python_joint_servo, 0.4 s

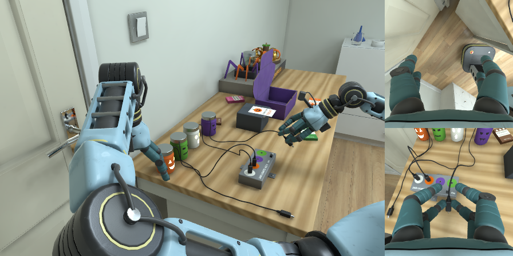R joints 88 43 -69 98 -81 63 -93, 552 -43 123, 32 65 -68, 85 -52 -9, 23, tips 18 -20 131, 19 19 131, -19 10 130, -19 -12 131. L joints 11 125 5 96 -53 102 -81, 363 439 192, 0 0 -100, 0 -100 0, 112, tips 19 66 131, 19 -66 131, -19 -66 131, -19 66 131. Torso joints 484. Base. Camera -151 411 576, 86 -18 -47, -21 -98 -2
right.servo_j([1.535, 0.754, -1.211, 1.703, -1.420, 1.098, -1.622])
right.gripper.move(0.023)
right.move_thumb(0.018, -0.020, 0.131)
right.move_index(0.019, 0.019, 0.131)
right.move_middle(-0.019, 0.010, 0.130)
right.move_ring(-0.019, -0.012, 0.131)
left.servo_j([0.198, 2.180, 0.094, 1.681, -0.925, 1.778, -1.422])
left.gripper.move(0.112)
left.move_thumb(0.019, 0.066, 0.131)
left.move_index(0.019, -0.066, 0.131)
left.move_middle(-0.019, -0.066, 0.131)
left.move_ring(-0.019, 0.066, 0.131)
torso.move(0.484)
base.move(0.000, 0.000, 0.000)

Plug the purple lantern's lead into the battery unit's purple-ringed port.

right.servo_j([1.210, 0.780, -1.088, 1.786, -1.264, 0.597, -2.036])
right.move_middle(-0.019, -0.037, 0.083)
right.move_ring(-0.019, 0.036, 0.083)
left.servo_j([0.190, 2.190, 0.105, 1.665, -0.917, 1.788, -1.428])
torso.move(0.478)
